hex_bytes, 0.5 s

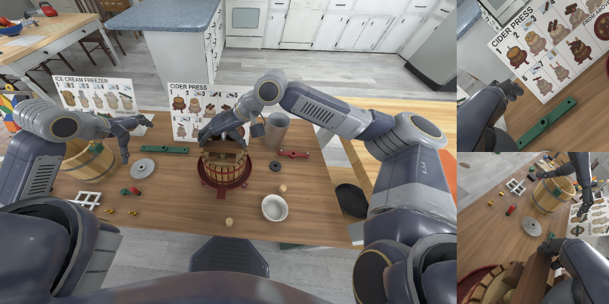R -19 400 311, 0 100 0, -100 0 8, 96, tips 15 -23 117, 22 118 118, 5 117 120, -13 108 121, -28 106 101. L -301 408 324, 0 100 0, -18 0 -98, 96, tips 15 34 109, 21 -126 109, 4 -128 111, -13 -128 107, -30 -122 87. Base. Head 5 54. Camera 671, 0 81 58, 100 0 0

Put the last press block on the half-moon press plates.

7EB7FF8487ED8518310008097E98068008157FD7FD8137FB800800800800800800800800800800800800000800800800800800800800800800800800800800800800800800800800800
